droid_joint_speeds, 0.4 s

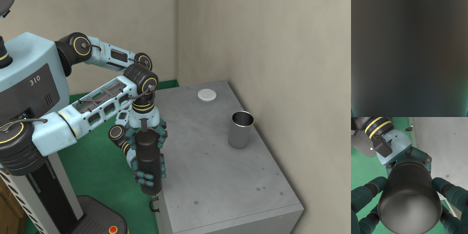R joints 101 -10 -88 64 99 -95 39, 440 124 257, 0 0 -100, 81 59 0, 52, tips 21 -34 130, 19 35 131, -19 38 131, -19 -38 131. L joints 30 55 -83 121 116 55 21, 478 110 122, 95 -32 -2, -32 -95 0, 32, tips 19 24 128, 19 -24 129, -19 -25 129, -19 24 129. Torso joints 807. Camera 819 -330 913, -38 62 -69, 85 52 0

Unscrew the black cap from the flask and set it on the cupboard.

[-0.05, 0.00, 0.07, 0.00, -0.06, -0.05, -2.01, 0.67, 0.000, 0.000, 0.000, 0.003, 0.000, 0.000, 0.003, 0.000, 0.000, 0.003, 0.000, 0.000, 0.07, 0.14, -0.02, -0.03, -0.25, -0.34, 0.32, 0.85, 0.000, 0.000, 0.000, 0.000, 0.000, 0.000, 0.000, 0.000, 0.000, 0.000, 0.000, 0.000, -0.001]
